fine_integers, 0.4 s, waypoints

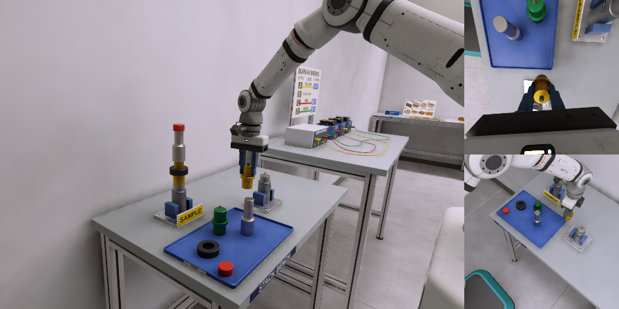R 683 -154 146, -1 0 -100, 98 21 -1, 29. Base. Camera 170 548 417, 62 -75 -24, -76 -65 5
68321,-15358,14597,-19629,-24410,68,2874,0,0,0

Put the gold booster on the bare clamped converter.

69770,-21149,20587,-13474,-28269,100,42,1,0,0
